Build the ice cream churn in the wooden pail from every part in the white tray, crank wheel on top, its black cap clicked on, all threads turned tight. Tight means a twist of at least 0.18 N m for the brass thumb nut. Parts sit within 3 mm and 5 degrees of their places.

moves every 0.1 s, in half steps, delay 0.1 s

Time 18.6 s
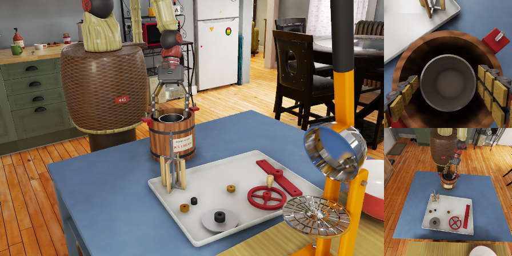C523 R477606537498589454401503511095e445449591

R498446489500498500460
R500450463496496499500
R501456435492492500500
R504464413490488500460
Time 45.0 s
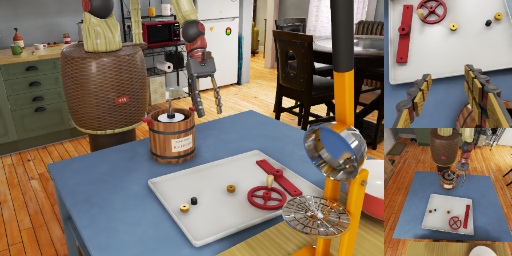C523 R518603515519587455408500461054e458453580

R583548454500492500500
R581550456500492498500
R579548455502492498500
R579546455502492498500
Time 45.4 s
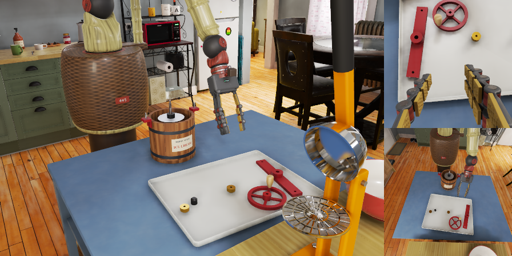C523 R535614506520588457410499457054e473466570

R579548455500492498500
R578548457500494498500
R576544459500494498500
R572540460500494498500
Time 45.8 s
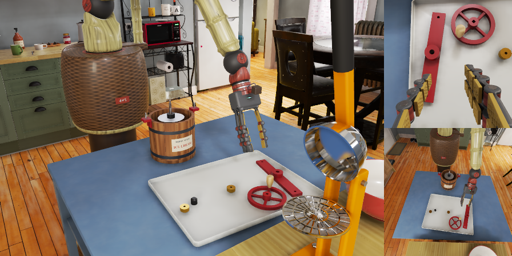C523 R554627496521589460412499452054e484481563

R554532468
R535520479
R518504492
hold
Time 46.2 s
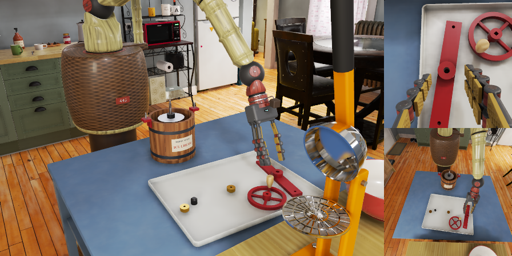C523 R561632492522589460413500451054e487492561

hold
hold
R502502488
R506508479
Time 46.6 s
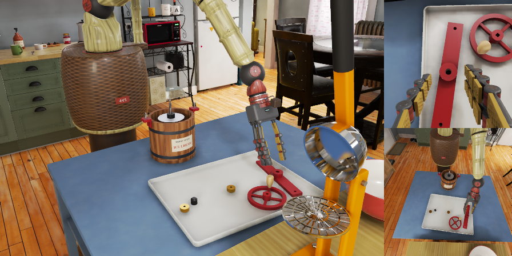C523 R562631491523589460413500451054e487493560

R506518481
R502522488500502498500
R499518496
R496512501
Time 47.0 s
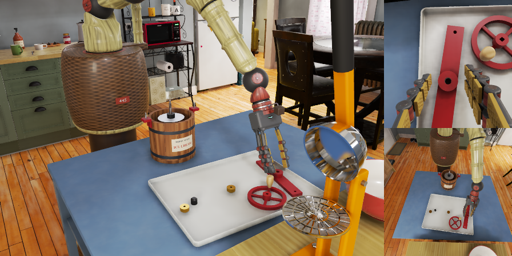C523 R564637487522589460412501452054e488499558

R495506503
hold
hold
R496496501500500500469
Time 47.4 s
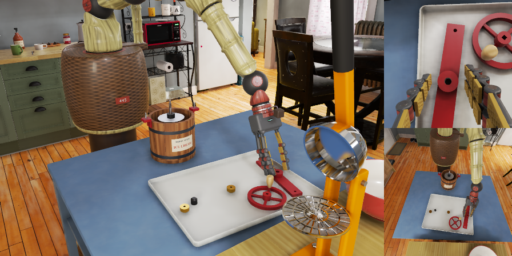C523 R564638487523589460412501452054e488500558

hold
hold
hold
hold
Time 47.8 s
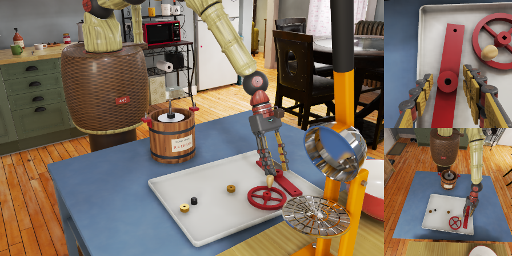C523 R564638487523589460412501452041e488500558

hold
hold
hold
hold
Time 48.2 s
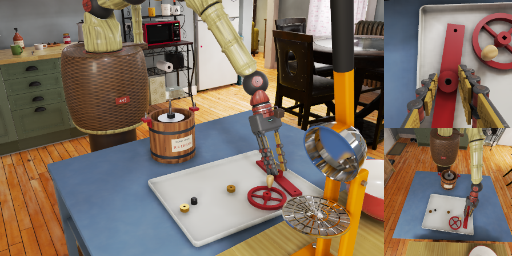C523 R564638487523589460412501452034e488500558

hold
hold
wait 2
R495494503
hold
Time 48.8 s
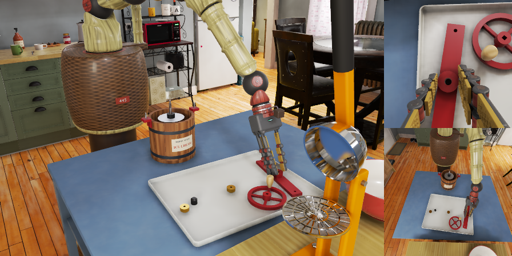C523 R564638487522589460412501452033e488500558

R495494503
R495494503
hold
hold
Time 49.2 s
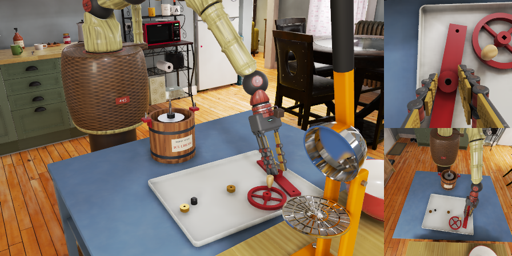C523 R564638487522589460412501452033e488500558

R495474503
R493450505500502500500
R488418508498508500500
R474402515500518500500
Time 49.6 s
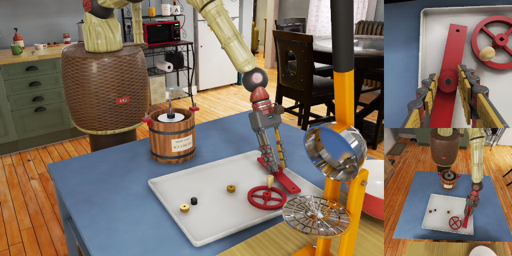C523 R563629488522589459411501454033e487492560

R461396522500528500500
R447404530500534502500
R435414536500538502500
R428422540500540500500
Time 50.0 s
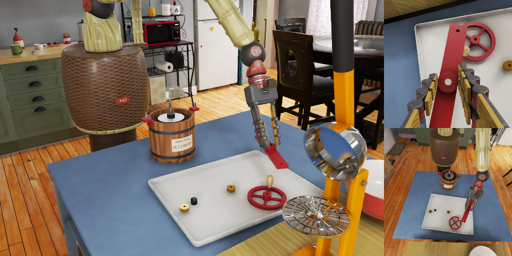C523 R555611493513589456404501473033e483472566

R421432545500540500500
R415438548502538502500
R412444549502538502500
R410450549502538502500
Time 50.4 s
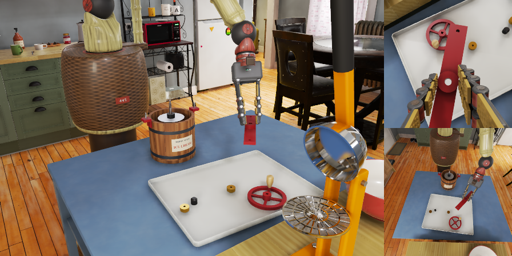C523 R538598503501589454400501501033e477456574

R410456551500538502500
R407462552500540502500
R405466552500540500500
R403468553502540500500
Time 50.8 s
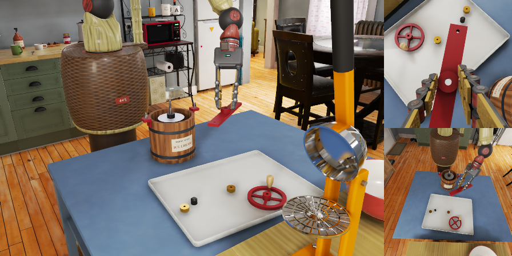C523 R519589514488589455404502529033e470445580

R403472553502538502500
R403476553502538502500
R403480555500540502500
R405482556500538502500
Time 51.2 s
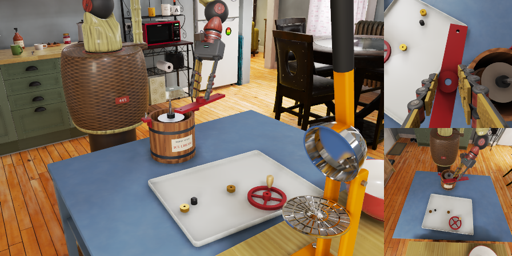C523 R499584525477589461416502554033e462436585

R405490554502532502500
R413494547502526500500
R431502535500516500500
R454508523
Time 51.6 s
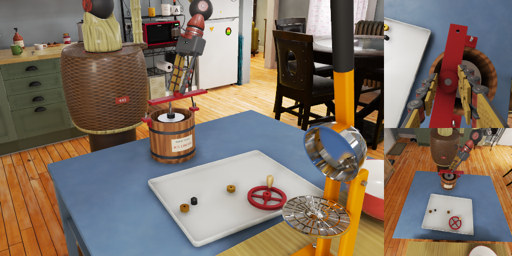C523 R481583536469589467430502571033e456432588

R477506514502502502500
hold
hold
hold
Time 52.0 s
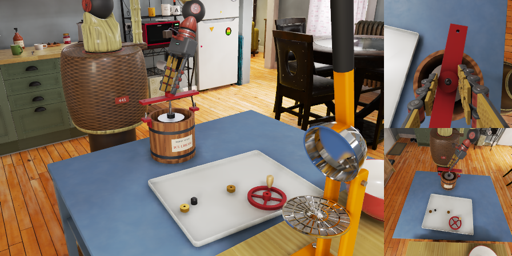C523 R477585538468589468431500572033e456432588

hold
hold
R494504499
R492514498498498500500
